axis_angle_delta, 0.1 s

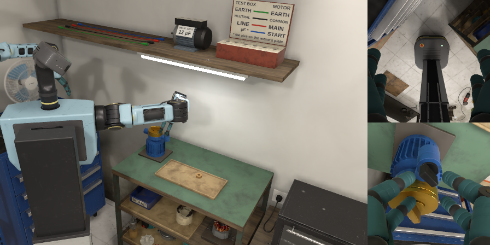R 403 -516 180, 13 32 -94, -93 37 0, 31, tips 19 -23 131, 19 24 131, -19 24 131, -19 -25 131. L 472 41 417, 0 0 -100, 0 -100 0, 112, tips 19 66 131, 19 -66 131, -19 -66 131, -19 66 131. Base. Camera -1115 -223 1038, 86 -23 -46, -24 -97 4

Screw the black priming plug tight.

right position: 0.1 0.1 0.0; rotation: 0.12 0.12 -0.99 0.5; gripper: 2.5; thumb: 0.0 0.4 0.0; index: 0.0 -0.4 0.0; middle: 0.0 -0.4 0.0; ring: 0.0 0.5 0.0
left position: 0.1 0.0 0.0
base: 0.0 0.0 0.0
